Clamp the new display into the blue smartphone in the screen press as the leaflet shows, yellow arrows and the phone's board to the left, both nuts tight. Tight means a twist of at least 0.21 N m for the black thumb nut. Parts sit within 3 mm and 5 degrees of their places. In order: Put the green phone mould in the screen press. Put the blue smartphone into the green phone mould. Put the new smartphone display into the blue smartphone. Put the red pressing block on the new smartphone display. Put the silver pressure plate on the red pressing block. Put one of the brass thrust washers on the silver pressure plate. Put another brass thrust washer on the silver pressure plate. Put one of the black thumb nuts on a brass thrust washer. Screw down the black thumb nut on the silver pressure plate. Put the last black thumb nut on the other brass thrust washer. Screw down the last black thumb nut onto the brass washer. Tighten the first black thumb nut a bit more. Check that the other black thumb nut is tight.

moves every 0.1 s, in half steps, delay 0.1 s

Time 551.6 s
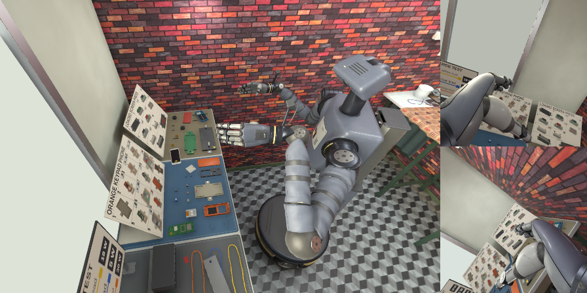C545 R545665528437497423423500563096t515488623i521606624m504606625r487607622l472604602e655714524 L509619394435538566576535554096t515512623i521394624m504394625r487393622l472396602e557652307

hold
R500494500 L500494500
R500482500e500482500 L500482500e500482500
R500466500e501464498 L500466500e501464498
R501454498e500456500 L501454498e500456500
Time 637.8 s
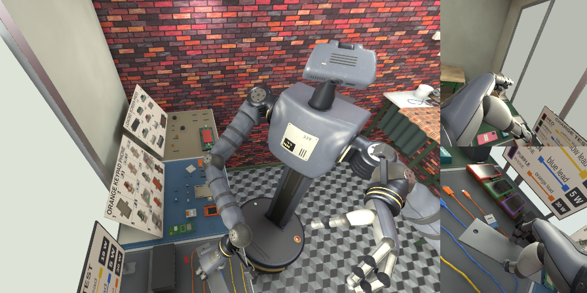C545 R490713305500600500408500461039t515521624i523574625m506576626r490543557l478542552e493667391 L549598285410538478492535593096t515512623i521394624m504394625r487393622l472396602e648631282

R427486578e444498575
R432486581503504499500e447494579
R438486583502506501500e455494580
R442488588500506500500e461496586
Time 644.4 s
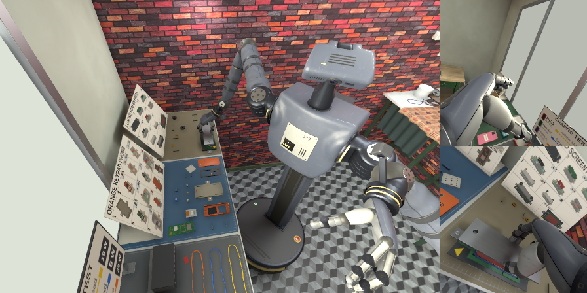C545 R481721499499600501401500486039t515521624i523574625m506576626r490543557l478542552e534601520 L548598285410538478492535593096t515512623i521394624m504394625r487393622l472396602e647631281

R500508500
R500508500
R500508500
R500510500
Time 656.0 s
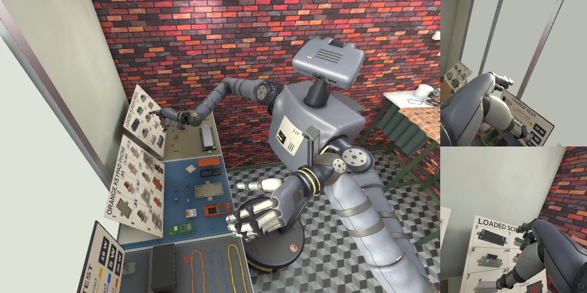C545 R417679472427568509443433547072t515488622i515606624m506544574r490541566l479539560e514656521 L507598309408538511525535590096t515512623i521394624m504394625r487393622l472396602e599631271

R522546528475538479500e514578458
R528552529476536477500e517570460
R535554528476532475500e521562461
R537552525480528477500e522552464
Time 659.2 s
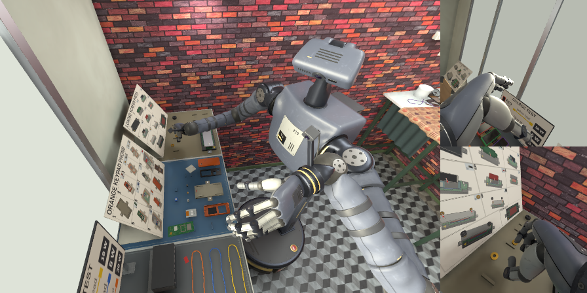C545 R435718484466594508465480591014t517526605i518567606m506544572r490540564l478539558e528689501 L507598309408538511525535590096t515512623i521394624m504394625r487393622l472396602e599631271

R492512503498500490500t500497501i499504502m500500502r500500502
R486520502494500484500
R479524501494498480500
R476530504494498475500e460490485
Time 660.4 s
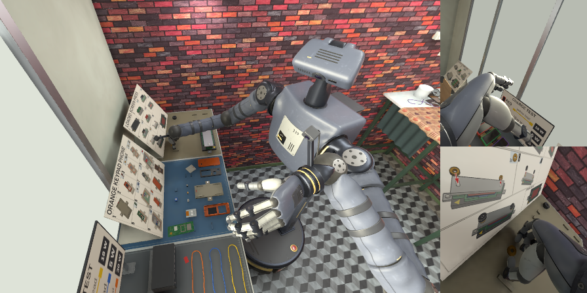C545 R427738485500600500461500592019t517523606i517571608m506544574r490540566l478539559e513688490 L507598309408538511525535590096t515512623i521394624m504394625r487393622l472396602e599632271

hold
hold
Rt501503500i500497500
Rt501505500i501495500
R500502500500500500500
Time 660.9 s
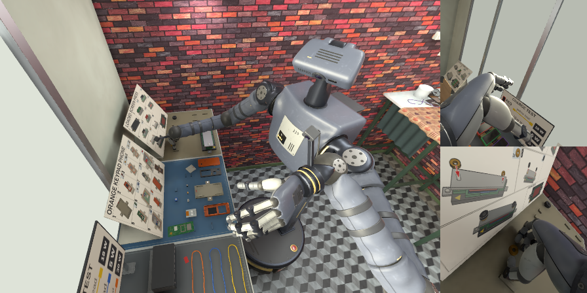C545 R427739485500600500461500592017t517524606i517569608m506544574r490540566l478539559e513688490 L507598309408538511525535590096t515512623i521394624m504394625r487393622l472396602e599632271

Ri501495500
Rt500502500i500495500
Ri500495500
Rt500502500i500495500
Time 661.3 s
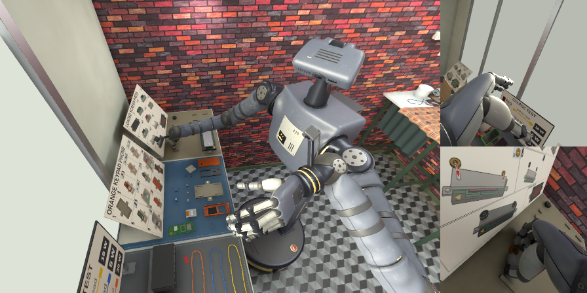C545 R427739485500600500461500592010t517529606i518563608m506543574r490540566l478539559e513688490 L507598309408538511525535590096t515512623i521394624m504394625r487393622l472396602e599632271

Rt500503500i500498500
Rt500500499
Rt501503498i501497498m500500498r500500498l501500498
Rm500500497r500500497
Rt501504498i501495498m500500497r500500497l501500497
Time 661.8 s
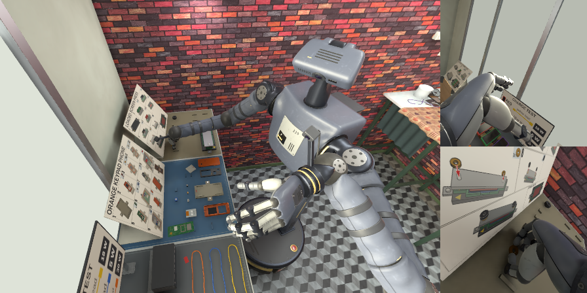C545 R427739485500600500461500592008t518530606i518562608m506543573r490540565l479539558e513688490 L507598309408538511525535590096t515512623i521394624m504394625r487393622l472396602e599632271

Rm500500497r500500497
R500500500m500500497r500500497l501500498
R500498500t500503499m500500497r500500497l500501498
hold
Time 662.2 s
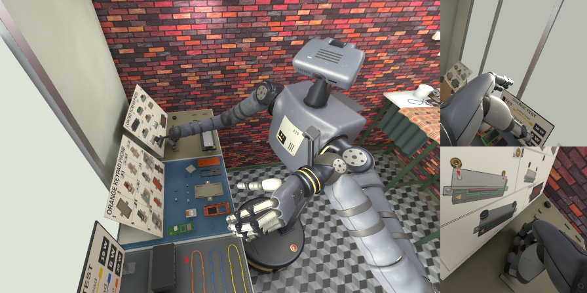C545 R427739485500600500461500592008t518530606i518563608m506544569r490540561l479539555e513688490 L507598309408538511525535590096t515512623i521394624m504394625r487393622l472396602e599632271

R499496502m500500497r500501497l500500498
R500492500t499503498m500500497l500501498
R500488500
R500476500m500501498r500501499l500501499
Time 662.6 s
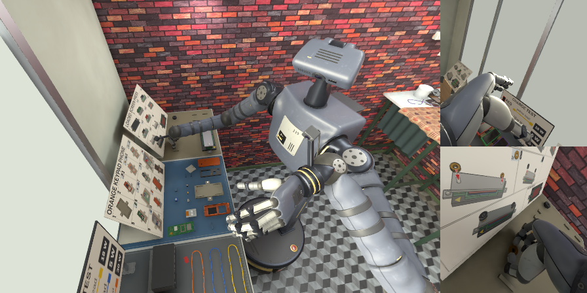C545 R427738485500600500461500592008t518530607i518562608m506544565r490541558l479541553e513688490 L507598309408538511525535590096t515512623i521394624m504394625r487393622l472396602e599632271

R500460500
R500440500
R502426501r499501499e490480520
R514416509502498505500
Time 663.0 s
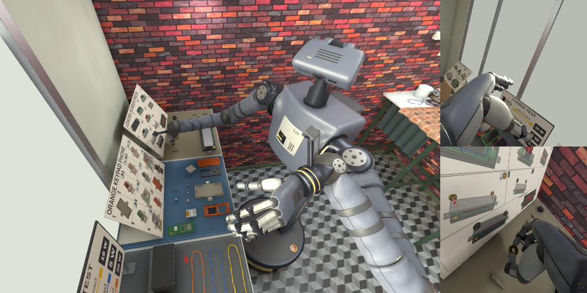C545 R427725485500600500461500592008t517530607i518562608m506545564r490542557l478541552e512685493 L507598309408538511525535590096t515512623i521394624m504394625r487393622l472396602e599631271

R531416519504496511500
R556436536507494519500
R576460550510490525500
R587474555510488520500
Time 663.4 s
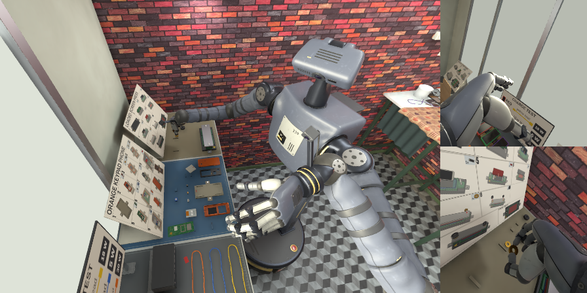C545 R435711491488599503458492590008t517530607i518562608m506545564r490542557l478541552e519683502 L507598309408538511525535590096t515512623i521394624m504394625r487393622l472396602e599631271

R588482556509488513500e607472578
R586492557509488504500
R585500559506488496500
R583508558503490488500
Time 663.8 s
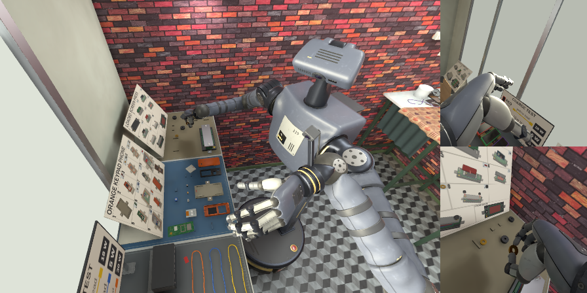C545 R454708504479598508450482585008t517530607i518562608m506545564r490542557l478541552e542678519 L507598309408538511525535590096t515512623i521394624m504394625r487393622l472396602e599632271

R583516558500490482500e595470524
R579524556493488479500e590470517
R571532554489490477500e578474509
R552540540492494480500e553486501
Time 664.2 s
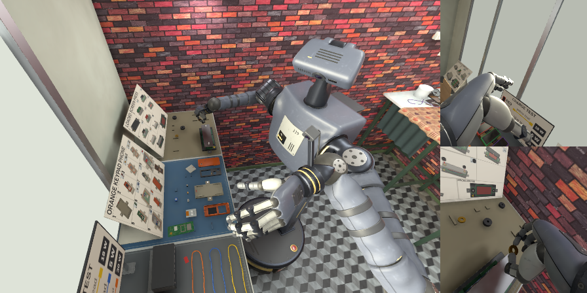C545 R472712517492600504441492580008t517530607i518562608m506545564r490542557l478541552e564672525 L507598309408538511525535590096t515512623i521394624m504394625r487393622l472396602e599631271

R529548523494496488500e530496497
R513544511496498494500
R505534503
R503518499
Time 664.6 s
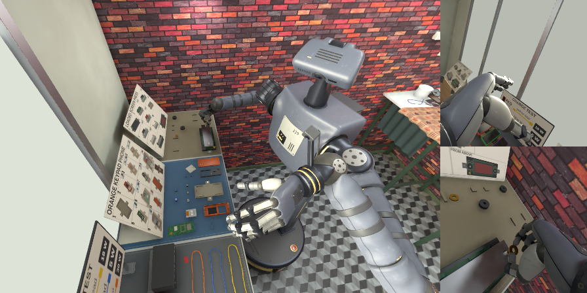C545 R479722521500600499439501579008t517530607i518562608m506545564r490542557l478541552e572671525 L507598309408538511525535590096t515512623i521394624m504394625r487393622l472396602e599631271

R500506500
hold
hold
R500500500
R500504500
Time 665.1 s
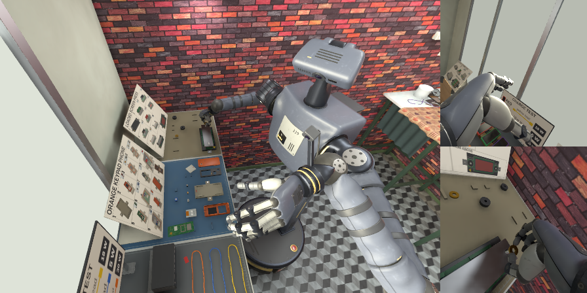C545 R479723521500600500439500579008t517530607i518562608m506545564r490542557l478541552e572671524 L507598309408538511525535590096t515512623i521394624m504394625r487393622l472396602e599631271

R500506500
R500508500
R500508500
R498506499
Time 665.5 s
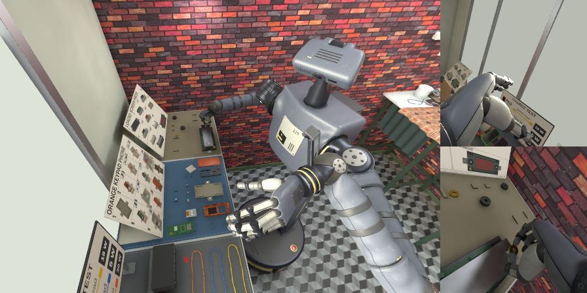C545 R479725521500600500439500579008t517530607i518562608m506545564r490542557l478541552e572672524 L507598309408538511525535590096t515512623i521394624m504394625r487393622l472396602e599631271

R498504499
R501502498
R503502499
R502502501
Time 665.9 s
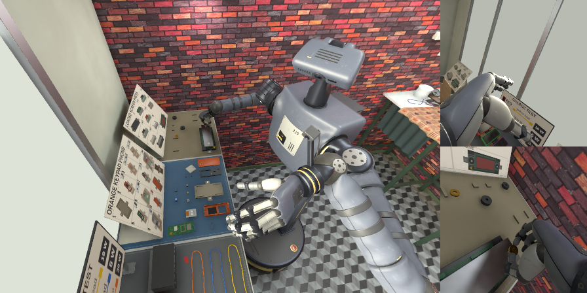C545 R479726521500600500439500579008t517530607i518562608m506545564r490542557l478541552e572672524 L507598309408538511525535590096t515512623i521394624m504394625r487393622l472396602e599631271

R501502503
R499500502
R497500501
R498502499
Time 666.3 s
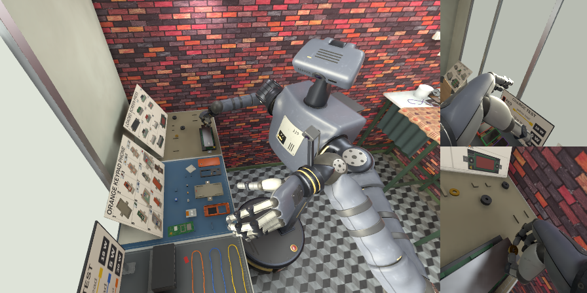C545 R478726521500600500439500579008t517530607i518562608m506545564r490542557l478541552e572672524 L507598309408538511525535590096t515512623i521394624m504394625r487393622l472396602e599631271

hold
R502504501
R502506501
R500508500
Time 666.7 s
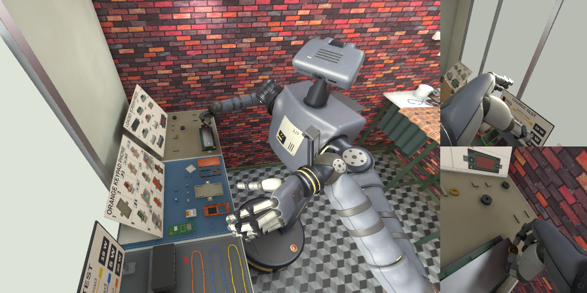C545 R479727521500600500439500579008t517530607i518562608m506545564r490542557l478541552e572673523 L507598309408538511525535590096t515512623i521394624m504394625r487393622l472396602e599631271

R500508500
R500510500
R500508500
R500504500
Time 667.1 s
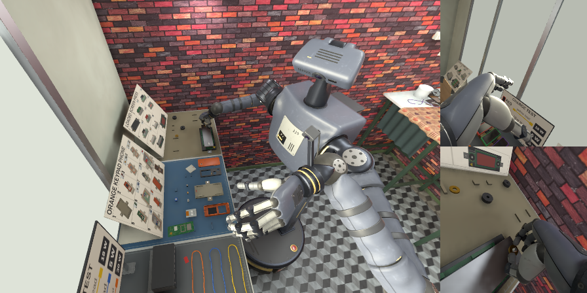C545 R479729521500600500439500579008t517530607i518562608m506545564r490542557l478541552e572673523 L507598309408538511525535590096t515512623i521394624m504394625r487393622l472396602e599631271

hold
hold
Rt500502499i500497499
R500500500t500501500i500499500
Rt500498500i500501500
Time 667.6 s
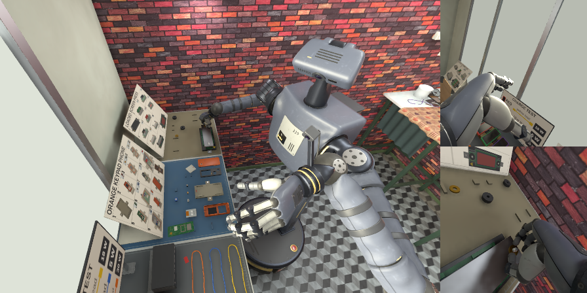C545 R479729521500600500439500579008t517530607i518562608m506545564r490542557l478541552e572673523 L507598309408538511525535590096t515512623i521394624m504394625r487393622l472396602e599631271

Rt500497500i500503500
Rt500495501i500505500
Rt499495500i499506500m500499503r500500502l500499502
Rm500500506r500499504l501498503
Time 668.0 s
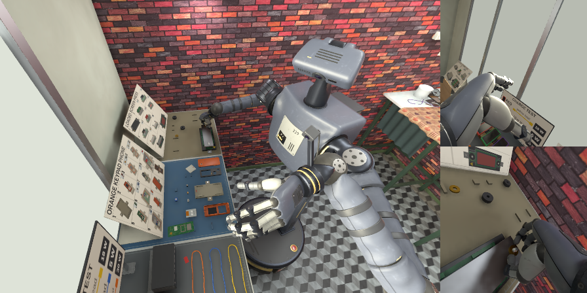C545 R479729521500600500439500579014t517526607i518566608m506545564r490542557l478541552e572673523 L507598309408538511525535590096t515512623i521394624m504394625r487393622l472396602e599631271

Rt500499499m500500506l501497503
R500498500t500499500i499502500m500500506r501497504l501498503
R500488500t500499500i500502500m500499504r500498504l500500502
R500476500m500500503r500499503l500500502e499486511
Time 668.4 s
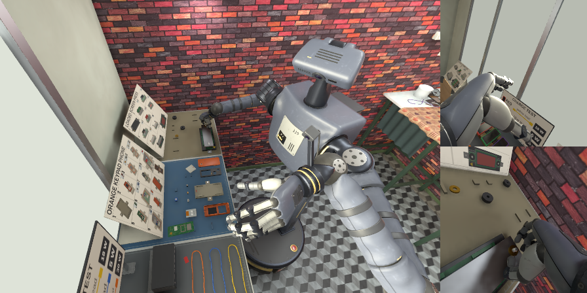C545 R479728521500600500439500579019t517523607i517570608m506544572r490539563l479538556e572673523 L507598309408538511525535590096t515512623i521394624m504394625r487393622l472396602e599631271

R500458500
R498444499502498501500m500500501r500501501l501500502
R488442492506492510500r500501501
R477450487512486517500r500501501
